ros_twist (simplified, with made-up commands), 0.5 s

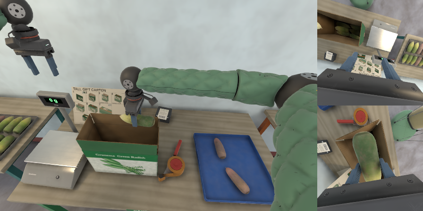R 680 -265 426, -5 1 -100, -89 45 5, 52. L 852 56 618, -7 3 -100, 34 94 0, 70. Base. Camera 235 -224 915, 70 -23 -68, -29 -96 2

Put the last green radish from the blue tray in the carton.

right_twist: {linear: {x: 0.098, y: 0.203, z: -0.139}, angular: {x: 0.01, y: 0.01, z: 0.23}}
right_gripper: {position: 0.049}
left_twist: {linear: {x: 0.000, y: 0.001, z: 0.000}, angular: {x: 0.00, y: 0.00, z: 0.00}}
left_gripper: {position: 0.070}
cmd_vel: {linear: {x: 0.000, y: 0.000}, angular: {z: -0.002}}
